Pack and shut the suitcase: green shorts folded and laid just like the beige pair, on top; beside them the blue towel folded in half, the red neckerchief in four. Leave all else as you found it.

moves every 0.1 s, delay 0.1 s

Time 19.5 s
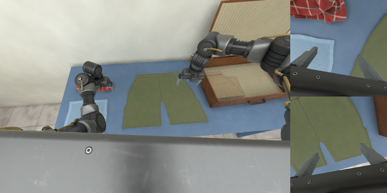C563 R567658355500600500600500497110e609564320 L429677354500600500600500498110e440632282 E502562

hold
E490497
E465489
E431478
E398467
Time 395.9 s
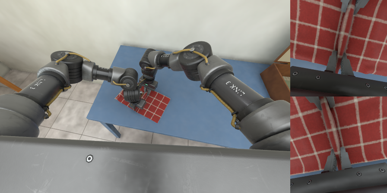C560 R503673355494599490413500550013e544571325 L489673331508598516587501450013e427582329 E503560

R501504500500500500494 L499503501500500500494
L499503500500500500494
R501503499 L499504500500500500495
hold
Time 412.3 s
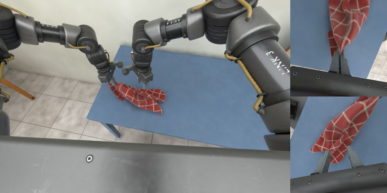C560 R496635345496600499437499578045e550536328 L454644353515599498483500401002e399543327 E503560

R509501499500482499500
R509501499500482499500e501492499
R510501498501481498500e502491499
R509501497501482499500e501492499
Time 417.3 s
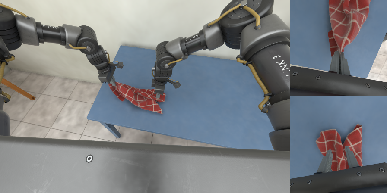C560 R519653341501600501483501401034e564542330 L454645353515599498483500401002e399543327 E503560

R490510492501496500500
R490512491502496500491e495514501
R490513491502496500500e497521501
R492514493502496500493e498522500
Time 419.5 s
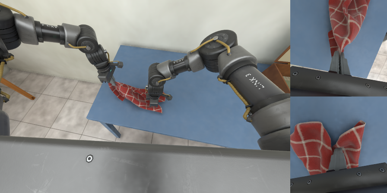C560 R513673335500600507497507400003e560564328 L454644353515599498483500401002e399542327 E503560

R500500504500500500512
R500500505
R500500506500500500510
R500500506
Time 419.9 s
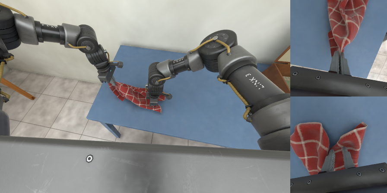C560 R513673337500600507497507400022e559564328 L454644353515599498483500401002e399542327 E503560

R500500505500500500510
R501500506
R501500506500500500510
R500500506
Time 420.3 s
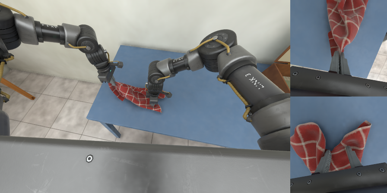C560 R513672339500600507497507400042e559564328 L454644353515599498483500401002e399542327 E503560

R500500505500500500510e503505499
R500500505e503504499
R501500505500500500509
R501500506
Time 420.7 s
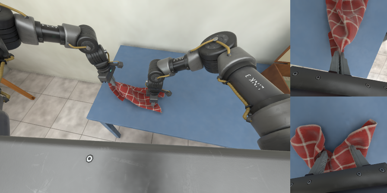C560 R513673342500600507497507400068e560565328 L454644353515599498483500401002e399543327 E503560

R501500506501500500510
R500500507
R500500506500500500509
R500500506
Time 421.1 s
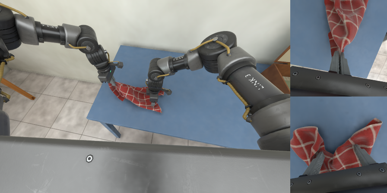C560 R513672344500600507497507400087e559565328 L454644353515599498483500401002e399543327 E503560

R501500506500500500510
R501500506
R501500506501500500507
R500500505
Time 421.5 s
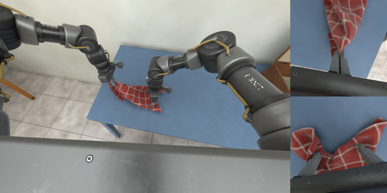C560 R513672347500600507497507400106e559565328 L454644353515599498483500401002e399543327 E503560

R500500504500500500503
R500500504
hold
R500500501
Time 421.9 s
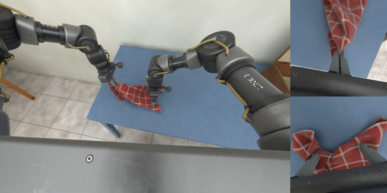C560 R513672349500600507496507400110e558565328 L454644353515599498483500401002e399543327 E503560

hold
hold
R500497500501500500497
R500494501500500500500
R500490501
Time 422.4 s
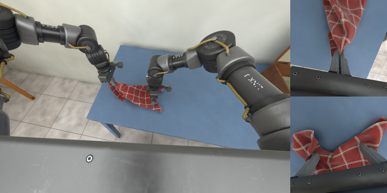C560 R513671349500600507497507400107e559564328 L454644353515599498483500401002e399543327 E503560

R500487501499500500497
R500485501499500500500
R500484502499500500497
R500484501
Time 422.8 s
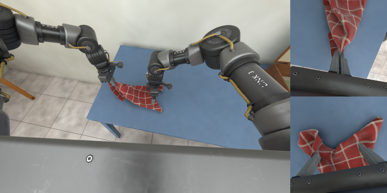C560 R513666349500600506497506400101e559561329 L454644353515599498483500401002e399543327 E503560

R501485501499500500500
R501488501
R500492500499500500500
hold
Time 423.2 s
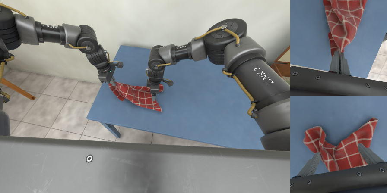C560 R513660350500600505497505400101e560556329 L454644353515599498483500401002e399543327 E503560

hold
hold
R497501502499501500478
R494503503499502501460
R490507504499504501460
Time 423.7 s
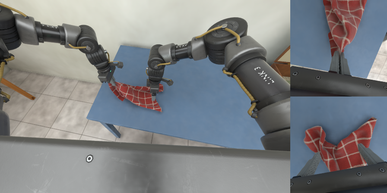C560 R512660350500600504496504400090e559557329 L454644353515599498483500401002e399543327 E503560

R489510504499505500460
R491514503498504500460
R494515502499503500460
R498516501500502500467
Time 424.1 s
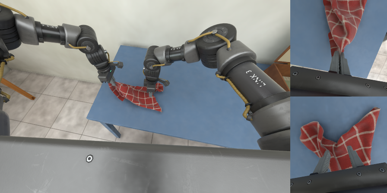C560 R509664351500600502490502400040e555560328 L454644353515599498483500401002e399543327 E503560

R499516500
R500514500500500500500
R500510499
R500505500
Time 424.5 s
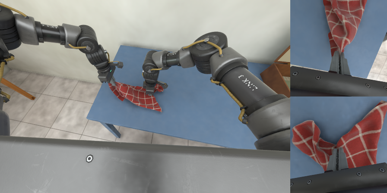C560 R508671352500600501489501401003e552566327 L454644353515599498483500401002e399543327 E503560

hold
hold
hold
R500500501500500500506
R500500502500500500514
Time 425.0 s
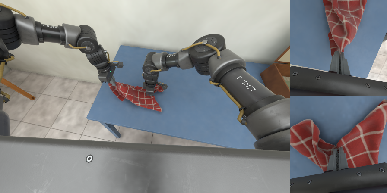C560 R508672352500600501489501401003e552566327 L454644353515599498483500401002e399543327 E503560

R501500503
R501500505500500500510
R501500506
R501500505500499500509
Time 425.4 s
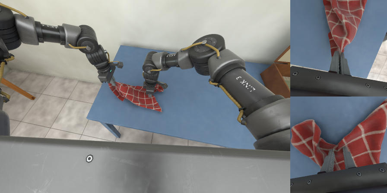C560 R508672353500600501489501401028e551566327 L454644353515599498483500401002e399543327 E503560

R501500505
R501500505501500500504
R501501505
R501501503500500500500
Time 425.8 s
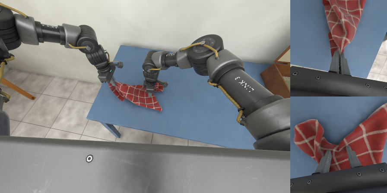C560 R509672355500600502489502401041e551567327 L454644353515599498483500401002e399543327 E503560

hold
R500499500
hold
hold
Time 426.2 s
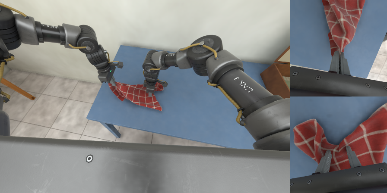C560 R509672356500600502490502401041e550567327 L454644353515599498483500401002e399543327 E503560

hold
R500500501
R501500503
R501501504499500500500
R501501505
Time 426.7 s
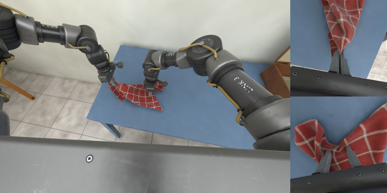C560 R509672357500600501490501401041e550567327 L454644353515599498483500401002e399543327 E503560

R500500504
R500500503
R500500502
hold
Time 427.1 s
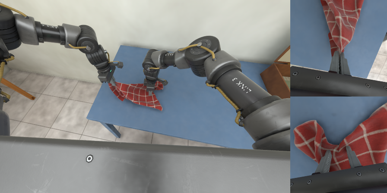C560 R509673358500600501490501401041e549567326 L454644353515599498483500401002e399543327 E503560

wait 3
R500500500
R500501500
R500502500
R500503500
hold
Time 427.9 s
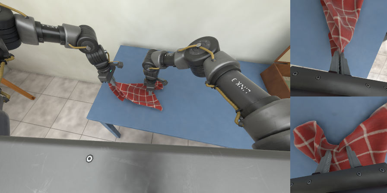C560 R509673359500600501490501401041e548568326 L454644353515599498483500401002e399543327 E503560

R500502499499500500497
hold
hold
hold
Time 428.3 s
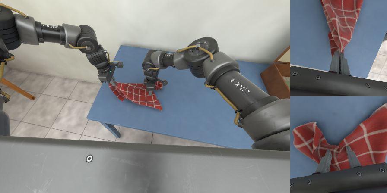C560 R509673359500600501490501401038e548568326 L454644353515599498483500401002e399543327 E503560

hold
hold
hold
R501502499
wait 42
R501503499500500500495
hold
R501502499
hold
